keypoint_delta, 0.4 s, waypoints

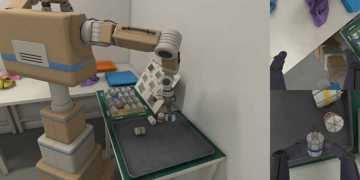R 227 558 773, 18 98 -2, 7 0 100, 33, tips 0 -25 146, 0 25 146. L -488 262 1283, 0 100 0, 94 0 -34, 126, tips 0 75 146, 0 -74 147. Base. Camera 634, 2 45 89, 100 -5 0

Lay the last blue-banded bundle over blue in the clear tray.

R512499494517501551461500506t500511497i500483495 L500499500500500500500501500 B500500500
